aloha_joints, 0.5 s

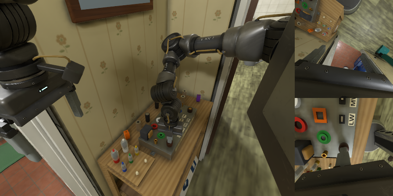R joints 78 37 -120 121 -61 -27 82, 360 -254 88, 0 0 -100, -100 3 0, 0. L joints 121 3 -111 78 -78 34 163, 558 62 454, 0 0 -100, 0 100 0, 110. Torso joints 875. Base. Camera 308 203 671, 26 -77 -58, -96 -28 -6
[2.118, 0.053, -1.941, 1.369, -1.359, 0.602, 2.848, 1.00, 1.363, 0.638, -2.100, 2.107, -1.068, -0.467, 1.426, 0.00, 0.875, 0.000, 0.000, 0.000]

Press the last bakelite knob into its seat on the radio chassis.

[2.116, 0.043, -1.950, 1.348, -1.359, 0.609, 2.835, 1.00, 1.328, 0.637, -2.100, 2.060, -1.039, -0.476, 1.378, 0.01, 0.875, 0.000, 0.000, 0.000]
